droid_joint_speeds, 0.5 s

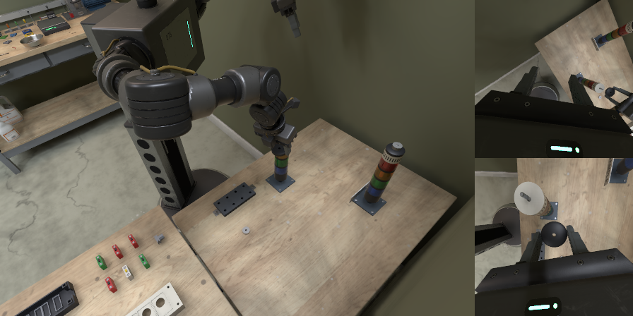R joints 112 43 -118 113 -54 10 -89, 517 -229 264, 11 29 -95, 94 -34 1, 49. L joints 144 12 -115 111 -66 23 16, 507 111 483, 38 6 -92, 17 -99 0, 62. Torso joints 774. Base. Camera 598 -815 862, -24 63 -73, 96 27 -8

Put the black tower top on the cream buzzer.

[0.19, -0.08, 0.07, 0.12, -0.05, 0.12, 0.25, 0.60, 0.00, -0.01, 0.00, 0.00, 0.00, 0.00, 0.00, 0.44, 0.000, 0.000, 0.000, 0.000]
